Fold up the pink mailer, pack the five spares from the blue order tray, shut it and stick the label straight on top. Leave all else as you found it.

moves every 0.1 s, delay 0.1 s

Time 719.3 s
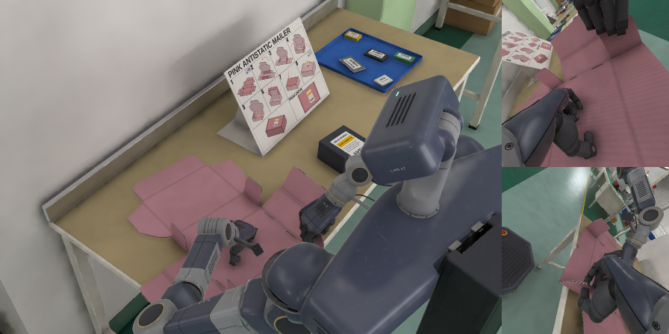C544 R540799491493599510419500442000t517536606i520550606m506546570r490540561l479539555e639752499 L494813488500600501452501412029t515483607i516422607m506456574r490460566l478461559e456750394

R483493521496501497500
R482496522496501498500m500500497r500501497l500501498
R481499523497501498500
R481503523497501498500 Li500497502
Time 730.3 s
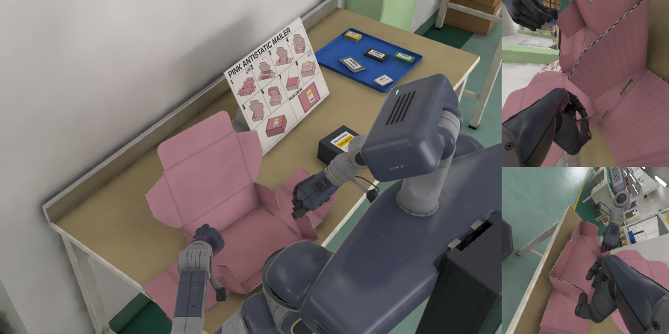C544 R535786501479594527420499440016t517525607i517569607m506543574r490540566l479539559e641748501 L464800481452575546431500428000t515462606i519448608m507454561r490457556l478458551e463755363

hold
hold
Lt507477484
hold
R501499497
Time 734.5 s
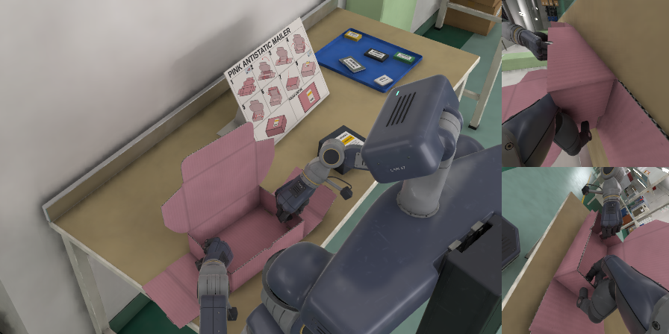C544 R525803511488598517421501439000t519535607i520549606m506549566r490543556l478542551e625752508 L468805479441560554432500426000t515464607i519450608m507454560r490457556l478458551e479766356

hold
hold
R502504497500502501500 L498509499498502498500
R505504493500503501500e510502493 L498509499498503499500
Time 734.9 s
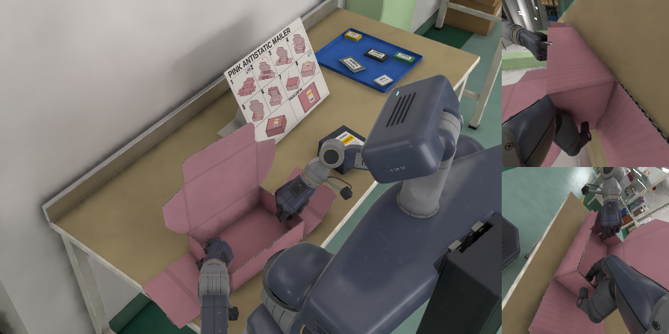C544 R525803511488598517420501440000t519535607i520549606m506549566r490543556l478542551e626752508 L469805479442560554432500427000t515464607i519450608m507454560r490457556l478458551e477765356

R507504489500504500500 L499508499498504499500
R507504490500504500500 L500508499499504499500
R507504489500504501500 L500507498499504499500
R507504490500504501500 L501507498499504499500
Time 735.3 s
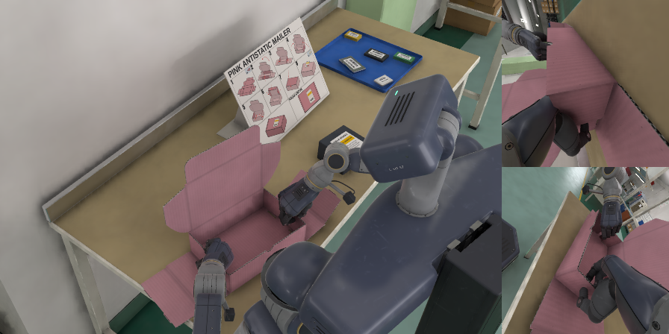C544 R528803508489598518417501444000t519535607i520549606m506549566r490543556l478542551e630752505 L469806479445561557428500431000t514464607i519450608m507454560r490457556l478458551e471760357

hold
hold
hold
hold
R500500500500500500500
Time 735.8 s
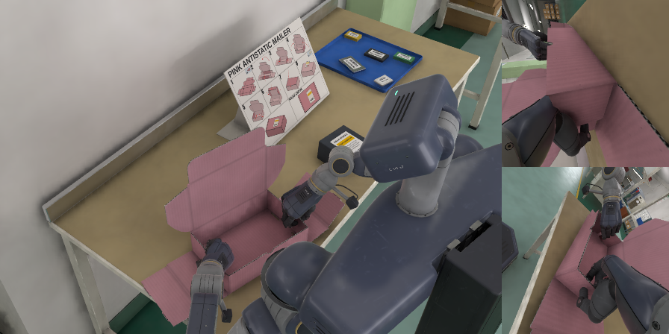C544 R529803506489598518415501447000t519535607i520549606m506549566r490543556l478542551e631753504 L469806479447561559426500433000t514464607i519450608m507454560r490457556l478458551e468758357

Rt501525481
hold
hold
R500500500500500500500
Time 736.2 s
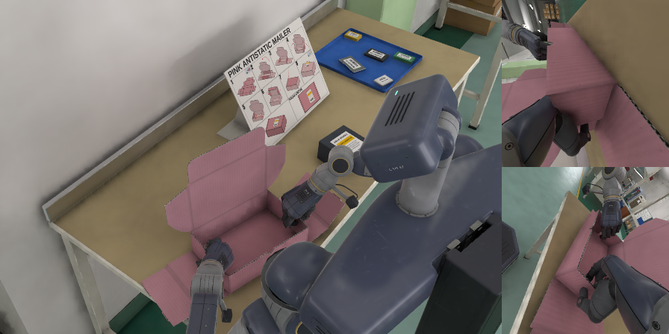C544 R529802506490598518415501447000t519535607i520549606m506548566r490543556l478542551e631752505 L469806479447561559426500433000t514464607i519450608m507454560r490457556l478458551e468758357

hold
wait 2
Rt501519488i503487491
R500502498t500506497i501496498m500499500
R500504498500500502500t500499500i500501500m500501500
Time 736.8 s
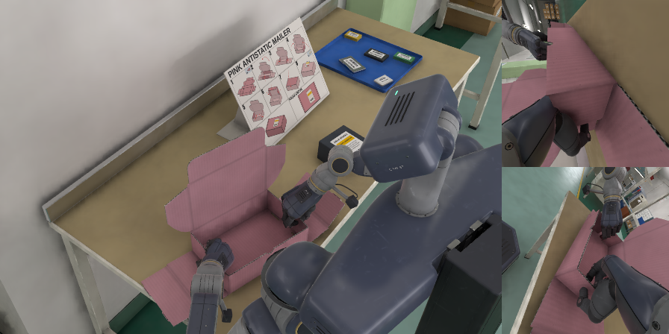C544 R529802506490598518415501447000t519535607i521549606m506548566r490543556l478542551e631752505 L469806479447561559426500433000t514464607i519450608m507454560r490457556l478458551e468758357

R501504498499500502500t500498500i499502501m500501500
Rt500496500i499503501m500499500
R501503498t500496500i499505501m500499501
Rt499488499i498516500m500498502r500499502l500500503
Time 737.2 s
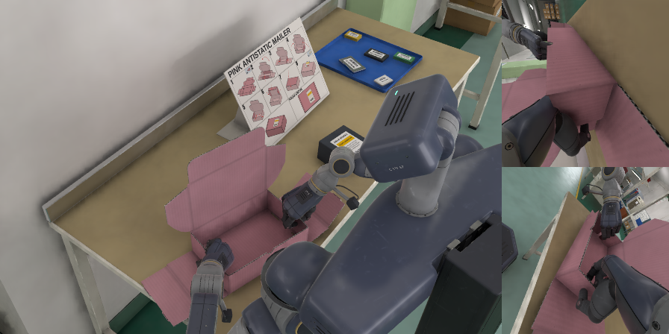C544 R529803506489598517415500447004t519531607i520552607m506548566r490543556l478542551e631753503 L469806479447561559426500433000t514464607i519450608m507454560r490457556l478458551e468758357

Rt498486500i497519500m500497505r500498506l500499504
Rt498493500m500496507r500498504l501498506
Rt499500500m500497505r500498506l501499503
Rm500498504r500499505l500500502
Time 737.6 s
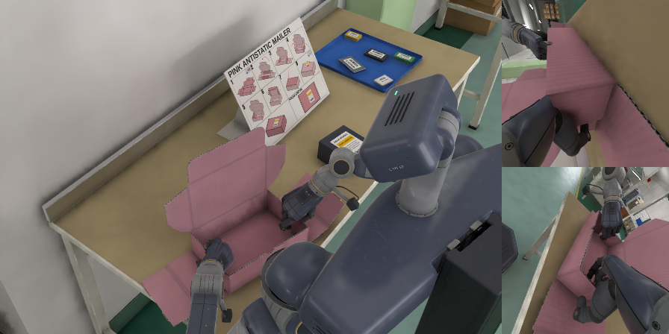C544 R529803505489598517415500447021t517521607i517571607m506544573r490540563l479540557e631753503 L469806479447561559426500433000t514464607i519450608m507454560r490457556l478458551e468758357

Rm500499502l500500502
R501497500m500499502r500500502
R500484501499500499500m500499502r500500501
R499470501497500498500
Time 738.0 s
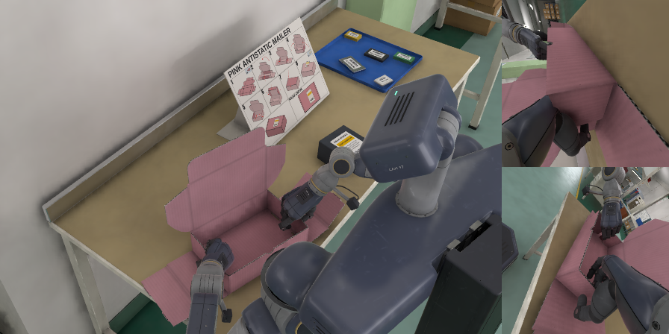C544 R529801506490598517415500447020t517522607i517571607m506543575r490540566l478540558e631752505 L469806479447561559426500433000t514464607i519450608m507454560r490457556l478458551e468758357

R500464501496500499500l500499501
R503464505495500500500m500500499
R512467516491498502500l501499501
R522472527488497505500
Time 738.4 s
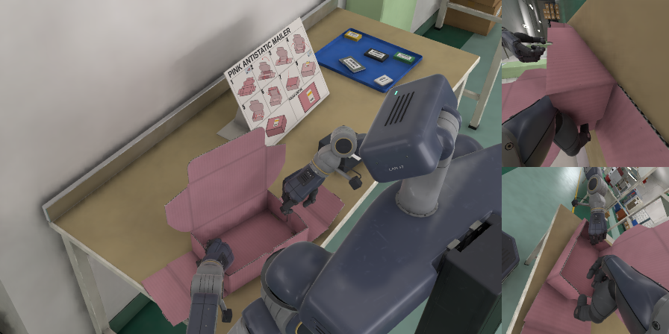C544 R531785509490599508416496446020t517522607i517571607m506543575r490540566l478539560e631747508 L469806479447561559426500433000t514464607i519450608m507454560r490457556l478458551e468758357

R530477536486497508500e515498491
R535482540485496510500e512500492
R539489540485497512500e508503493
R541497538487498512500e504504494
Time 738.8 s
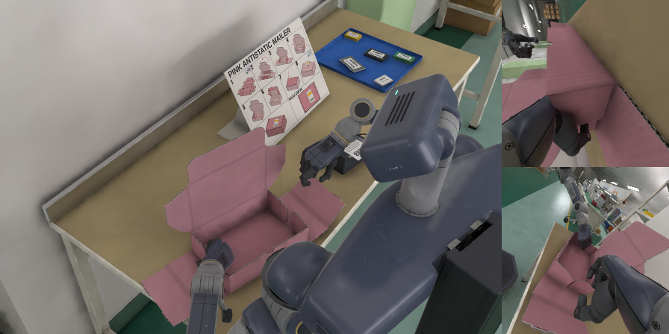C544 R547777527473595483422468446020t517522607i517571607m506543574r490540566l479539560e637747505 L469806479447561559426500433000t514464607i519450608m507454560r490457556l478458551e468758357

R542506536489498512500e500505496
R539511530491499511500e498504499
R524509516495500507500e498502500
R507504504
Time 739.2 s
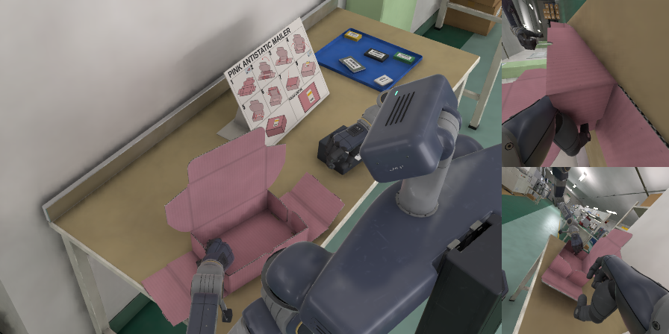C544 R560779537461588473428452449020t517522607i517571607m506543574r490540566l479539560e637749503 L469806479447561558426500433000t514464607i519450608m507454560r490457556l478458551e468758357

hold
hold
hold
hold
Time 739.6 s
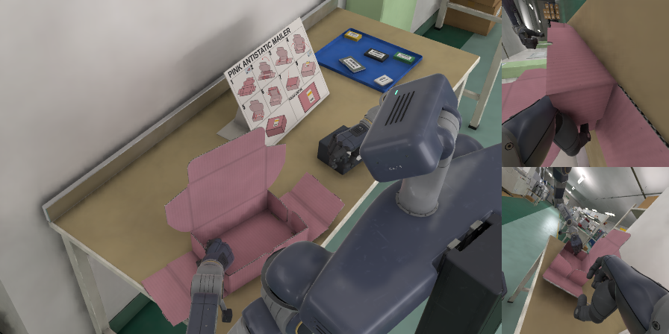C544 R560780537461588473428453449020t517522607i517571607m506543574r490540566l479539560e637749503 L469806479447561559426500433000t514464607i519450608m507454560r490457556l478458551e468758357

R499500500
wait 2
R499500499
Rt500500501i500502503m500500501
Rt501494509i499509512m499502513r500500504l500500501
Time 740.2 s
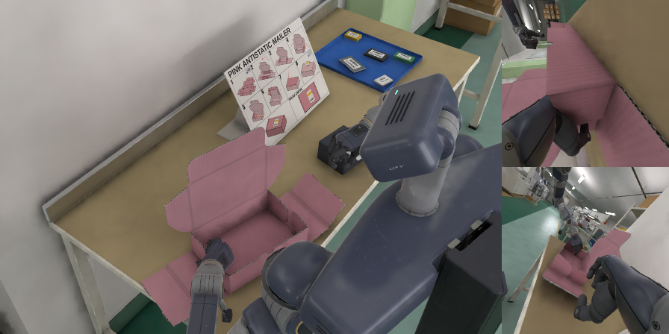C544 R559780537461588473428453449020t517522607i517572608m506543575r490540566l479539560e637748504 L469806479447561558426500433000t514464607i519450608m507454560r490457556l478458551e468758357

Rt501482516i501522517m498513534r499503528l502496514 Lt509475481i505519483
Rt499471515i502528512m498542546r496530552l498512540
Rt499474507i505522504m499553534r496555549l493545546
Rt498484500m500545515r498562524l491565525
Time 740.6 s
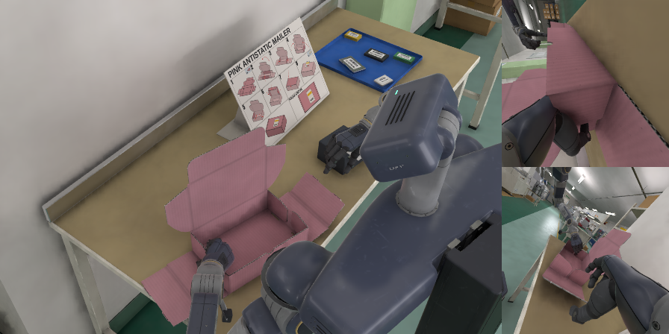C544 R559780537461588473428453449082t517494625i519603625m504580624r487567619l477552602e637749504 L469806479447561559426500433000t514464607i519450608m507454560r490457556l478458551e468758357

Rt498494498i503503499m500525501r501536504l493550502
Ri501501500m500511500r501516497l500520495
Rl501508496
Rt500499500m500502500r500503499
